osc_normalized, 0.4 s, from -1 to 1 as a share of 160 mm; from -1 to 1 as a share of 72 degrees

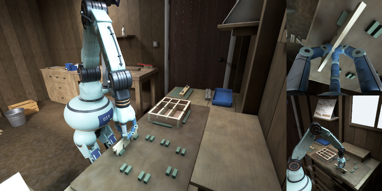R 389 -231 65, 1 0 -100, 100 -4 1, 3, tips 0 -13 146, 6 5 144, -4 5 145. Base. Camera 709 -653 451, -44 82 -36, 89 46 -5

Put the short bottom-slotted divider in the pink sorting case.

[0.003, 0.021, 0.377, -0.010, -0.016, -0.014, 0.56, 0.000, 0.000, 0.000, 0.000, 0.000, 0.000, 0.000, 0.000, 0.000, 0.000, 0.000, 0.000]
